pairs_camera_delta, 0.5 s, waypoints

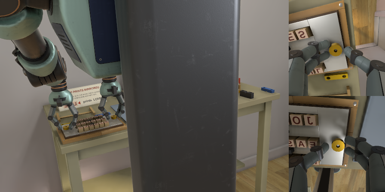R -131 78 1230, 7 95 30, 85 -21 48, 28, tips 0 -23 146, 12 22 147, -12 22 147. L -313 116 1155, 7 95 30, -98 11 -13, 25, tips 0 22 145, 12 -21 146, -12 -21 146. Base. Camera 479, -7 -95 -30

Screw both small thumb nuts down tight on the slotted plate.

R: position x=+2 y=+0 z=-1 rotation rx=-4.6 ry=-61.3 rz=-19.3 grip=+1 thumb thumb_x=+0 thumb_y=+0 thumb_z=+0 index index_x=+0 index_y=+0 index_z=+0 middle middle_x=+0 middle_y=+0 middle_z=+0 | L: position x=+2 y=+0 z=-2 rotation rx=-4.7 ry=-61.6 rz=-19.3 grip=+1 thumb thumb_x=+0 thumb_y=+1 thumb_z=+0 index index_x=+0 index_y=-1 index_z=+0 middle middle_x=+0 middle_y=+0 middle_z=+0 | base forward=+0 left=+0 turn_left=+0.0
